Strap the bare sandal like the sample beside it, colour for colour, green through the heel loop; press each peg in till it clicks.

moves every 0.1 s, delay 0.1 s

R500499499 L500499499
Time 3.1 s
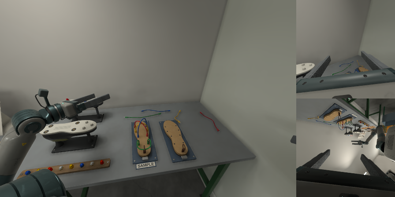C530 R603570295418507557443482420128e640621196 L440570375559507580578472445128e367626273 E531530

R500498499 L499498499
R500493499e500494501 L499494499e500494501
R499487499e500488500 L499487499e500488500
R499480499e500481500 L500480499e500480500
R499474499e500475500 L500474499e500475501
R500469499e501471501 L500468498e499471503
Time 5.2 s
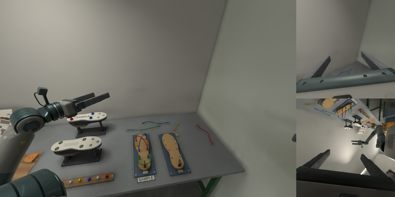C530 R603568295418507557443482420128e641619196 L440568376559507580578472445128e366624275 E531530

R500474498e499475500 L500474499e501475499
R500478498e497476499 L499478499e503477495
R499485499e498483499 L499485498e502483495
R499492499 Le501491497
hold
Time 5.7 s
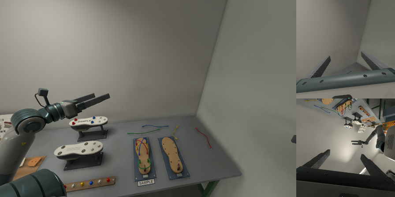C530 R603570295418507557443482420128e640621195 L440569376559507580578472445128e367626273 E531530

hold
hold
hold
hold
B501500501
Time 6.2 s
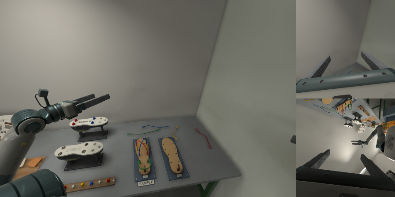C530 R603570295418507557443482420128e640621195 L440570375559507580578472445128e366626273 E531530

B504502507
B509507518
B516512532
B523516544
L497501504 B529520555
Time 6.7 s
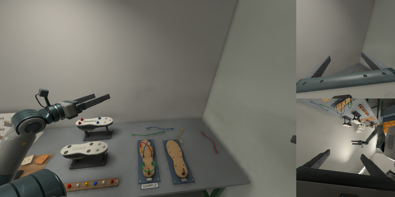C530 R603570296418507557443482420128e639621193 L440569376559507581579472445128e367626276 E531530

B533524563
B536527571
B538528576
B539530580
B540530580
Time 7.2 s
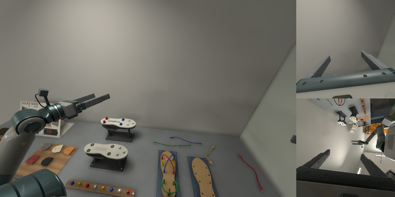C530 R603570295418507557443482420128e639621189 L440569375559507580578472445128e368626275 E531530

B539530579
B538528576
B535526570
B531523562
B526520553
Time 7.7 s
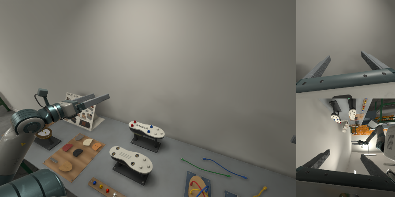C531 R603570295418507557443482420128e640621194 L440569375559507580578472445128e366626272 E531530

B521515543
B515510530
B509506517
hold
hold
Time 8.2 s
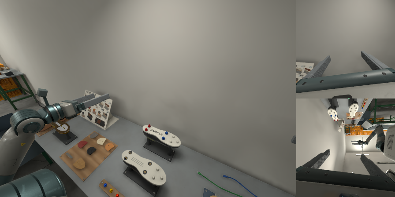C530 R603570294418507557443482420128e640621194 L440569375559507580578471445128e367626272 E531530

hold
hold
hold
hold
hold
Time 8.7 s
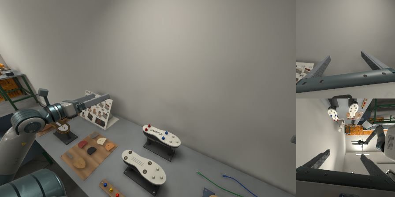C530 R603570295418507557443482420128e640621195 L440569375559507580578472445128e366626273 E531530

hold
hold
E494502
E474508
E442519
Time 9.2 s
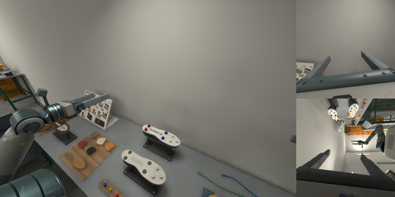C531 R601570298417507555445482419128e641621199 L436569374557507582580472447128e365626270 E529531

E407530
E378539
E361545
E358546
E370542
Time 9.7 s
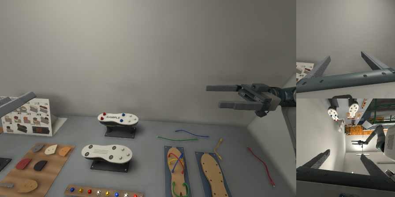C542 R544565345400507499500482402128e632616285 L364565315501507600596472501128e364622189 E495542

E395534
E430522
hold
hold
hold
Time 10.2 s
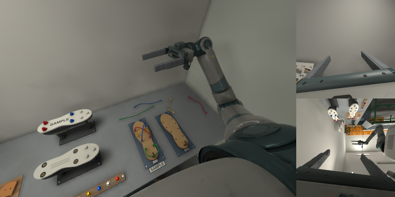C549 R497563354408507462536482409128e601614332 L341562260464507593589472536128e388619143 E473548

hold
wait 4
R500498499499500501500
R499497499496501503500
R498495499493502505500e502506493
R497493499490503506500e505508490
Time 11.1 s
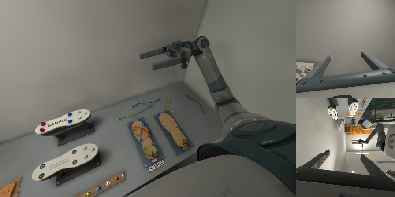C549 R496562355408503462537480409128e600615331 L341562259464507593589472537128e388619143 E473549

R497491500487504508500e506509487
R498490502484505510500e506512484
R499490506481506511500e507515480
R500490509478507512500e508516478
R502490514475508513500e509517474
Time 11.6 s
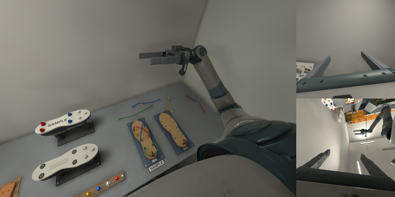C549 R495559356406486469534466413128e603618326 L341562259464507593589472537128e388619143 E473549

R505492519472509514500e510518471
R509496525468511515500e512518467
R513502530466512515500e513518464
R518510535463513514500e514517461
R522519540461515514500e515515459
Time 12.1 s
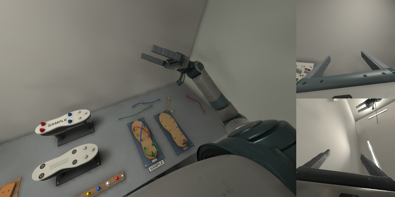C549 R498558367410456499533435432128e608627311 L341562259464507593589472537128e388619143 E473549

R526530544459516513500e516514457
R530541545458517512500e517511456
R534553544457518510500
R537565540457519509500
R540576534456519507500
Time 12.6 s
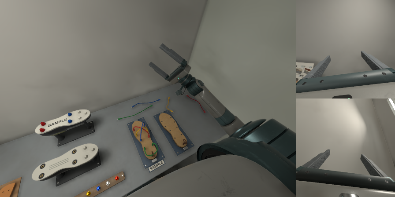C549 R509572384422455542534412467128e614630297 L341562260464507593589472537128e388619143 E473549

R543584526457519506500
R545591517457519504500
R546595506458519503500e516496456
R546596496460519501500e515495458
R545594486462518500500e513494460
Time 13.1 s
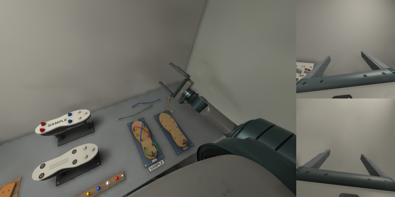C549 R529613392443493582539410519128e623630274 L341562260464507593589472537128e388619143 E473549

R544590478464517499500e514491464
R543584471466516498500e513490467
R540576467469514497500
R536567464473512497500
R531557464476511497500
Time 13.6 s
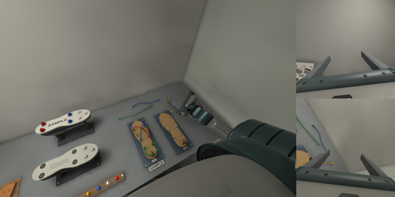C549 R546647381462534586545426549128e628626260 L341562260464507593589472537128e388619143 E473549

R527547467480509497500
R522537471484507497500
R517527477488505498500
R511518484492504498500
R506509492495502499500
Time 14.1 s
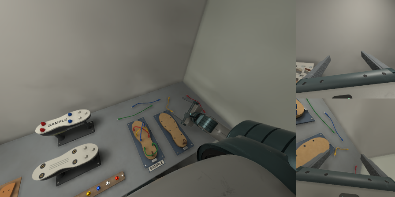C549 R554662370472553580548436560128e630623255 L341562260464507593589472537128e388619143 E473549

hold
R501501499
hold
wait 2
R499499503501500498460
R497499506502498496460
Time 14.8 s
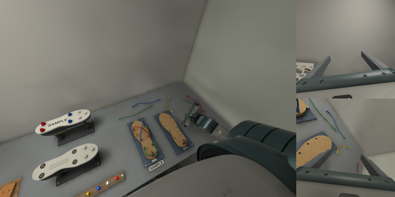C549 R555664369473556578549438561128e631623254 L341562260464507593589472537128e388619143 E473549

R495499509504495491460
R494500511505492485460
R494500515508488477460
R493502520509486470478
R491504526510483464500
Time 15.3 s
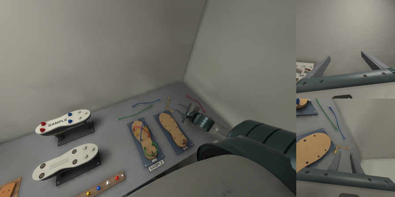C549 R553664373476556580534428561036e631623261 L341562260464507593589472537128e388619143 E473549

R490507532510482460500
R491509538509482458500e488500561
R492512541508483456500e482502561
R493515544506484456500
R494517545504484455500
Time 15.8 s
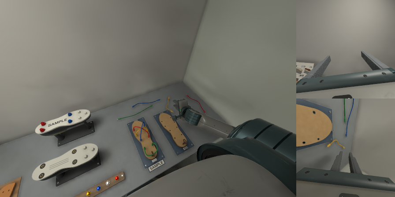C549 R549667386487555582474418551026e628622283 L341562260464507593589472537128e388619143 E473549

R495519546502485455500
R497521545500486455500
R498523543497486455500
R499524540496487456500
R500524535495489461500
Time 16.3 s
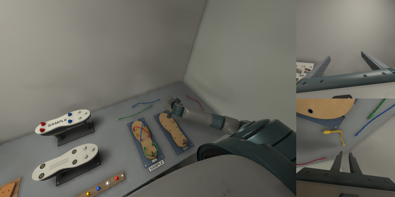C549 R547677407508555583416459536026e612624310 L341562260464507593589472537128e388619143 E473549

R501523529495491467500
R501519521496494478500
R502515514497497487500
R501511508498499494500
R501507504
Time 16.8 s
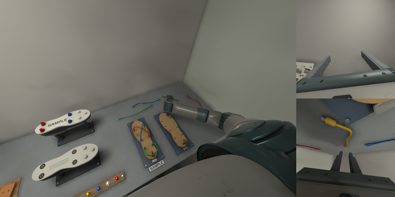C549 R548685417521555581404495528026e602626318 L341562259464507593589472537128e388619143 E473549

R501504502
hold
hold
hold
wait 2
R501498499
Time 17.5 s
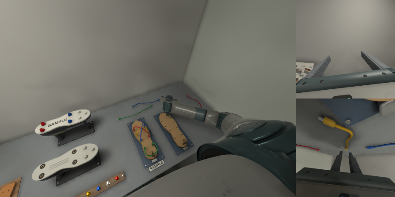C549 R548687418522555581404497528026e601627318 L341562259464507593589472537128e388619143 E473549

R501498498
hold
hold
hold
R501506503501498500500
R502512506502497500500
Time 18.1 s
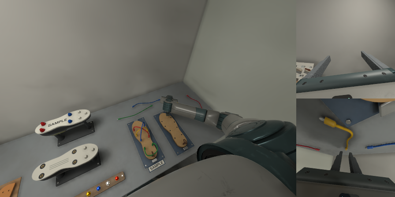C549 R548687418521555581404497528026e601627318 L341562259464507593589472537128e388619143 E473549

R502516508
R502514507
R501509504
hold
hold
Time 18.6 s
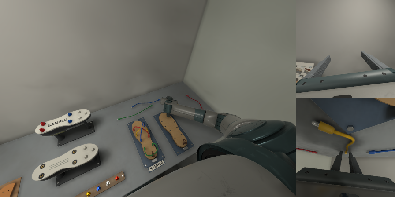C549 R548692421519554582403496525026e600628318 L341562259464507593589472537128e388619143 E473549

R501500499500500500496
R501500500
hold
hold
hold
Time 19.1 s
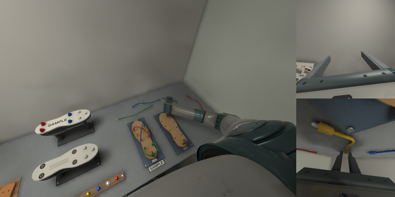C549 R548693421520554582403497525022e600628318 L341562259464507593589472537128e388619143 E473549

R501499499500500500495
hold
R501499499500500500483
hold
hold
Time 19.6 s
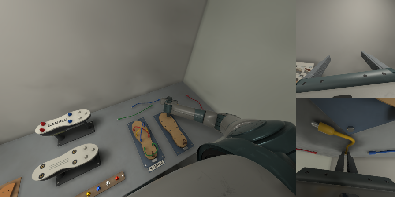C549 R548693421520554582403497525010e600628318 L341562259464507593589472537128e388619143 E473549

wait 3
R501495499
R501491497
R502485493500500501500
R504482488498499504500 L501499499
R507475478492498513500
R509470467485498522500
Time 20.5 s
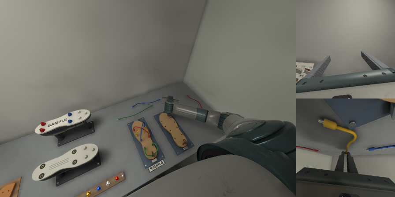C549 R549688419518555581403495525010e603626317 L341562259464507593589472537128e388619143 E473549

R510467456479501530500
R509467449476505535500
R507470445475512535500
R505474444475519534500
R504479444476525532500
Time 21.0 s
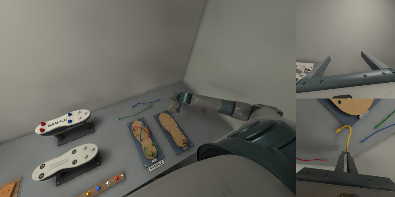C549 R553676400493578562415463538010e625606314 L341562260464507593589472537128e388619143 E473549

R503484446477529530500
R502489448479533528500
R501493451481536526500e518486481
R499497454483538524500e514496478
R498500458484540523500e510506475
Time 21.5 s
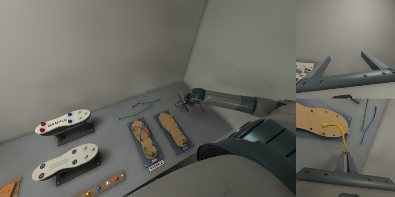C549 R553670377479588542467453582010e638592306 L341562260464507593589472537128e388619143 E473549

R497502462486541522500e507516470
R497505466487542522500e503527463
R497507469489542521500e499538456
R497508473490542521500e493546450
R497509476492542520500e486552445
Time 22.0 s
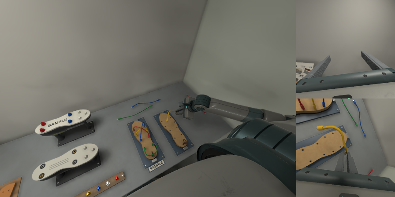C549 R552672363475589539533470589010e639603291 L341562260464507593589472537128e388619143 E473549

R497510479493543520500e479555441
R496513481494543520500
R496515484495541520500
R496516487496534517500
R498516490497526512500
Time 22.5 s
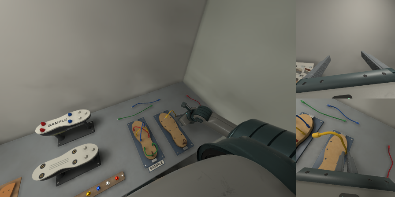C549 R550677356475585546580492559010e631622271 L341562260464507593589472537128e388619143 E473549

R499513494499515507500
R499510497
R500505499500502501500
hold
hold
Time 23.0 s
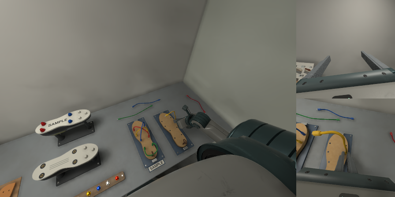C549 R549682354476584549590500544010e623631260 L341562260464507593589472537128e388619143 E473549

hold
hold
hold
hold
hold
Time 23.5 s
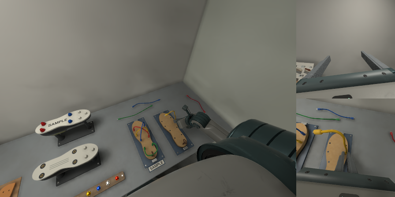C549 R549682354476584548590500544010e623631260 L341562260464507593589472537128e388619143 E473549

hold
hold
hold
R500502499499500500500
R500505499498500499500
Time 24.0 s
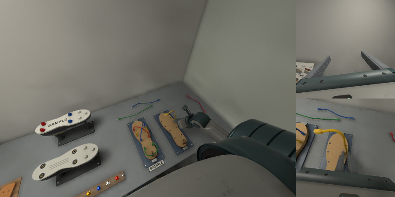C549 R549682354476584548590500544010e623631260 L341562260464507593589472537128e388619143 E473549

R501507499497500499500
R501508500
R501509500
R500510499
R501513498
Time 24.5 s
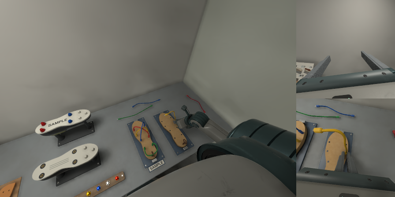C549 R550685354477586546590500544010e623632261 L341562260464507593589472537128e388619143 E473549

R502516497
R502518497
R502517496
R503516496
R502515496
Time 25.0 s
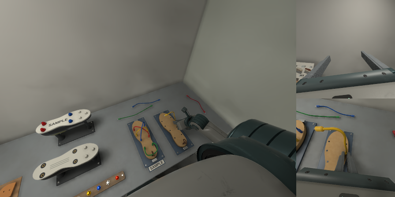C549 R550687355476584549590499544010e622632259 L341562260464507593589471537128e388619144 E473549

R502509498
R501503499
R501502499
hold
hold
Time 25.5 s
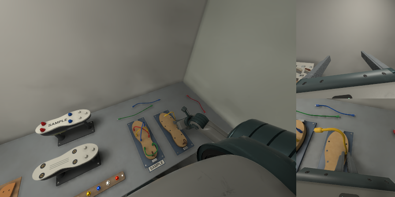C549 R550686354477585547590500544010e622632260 L341562260464507593589472537128e388619143 E473549

hold
hold
hold
R501500500500500500500
hold
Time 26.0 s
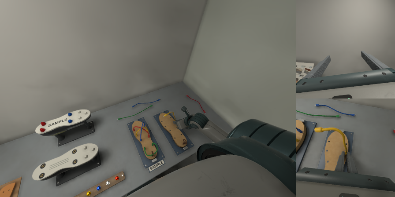C549 R550686354477585547590500544010e622632260 L341562260464507593589472537128e388619143 E473549

hold
hold
R501500500500500500511
hold
hold
hold
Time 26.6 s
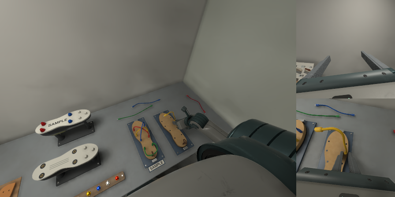C549 R550686354477585547590500544021e622632260 L341562260464507593589472537128e388619143 E473549

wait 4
R500500500
R500500500499501500500
hold
hold
hold
R502497497
R503494494
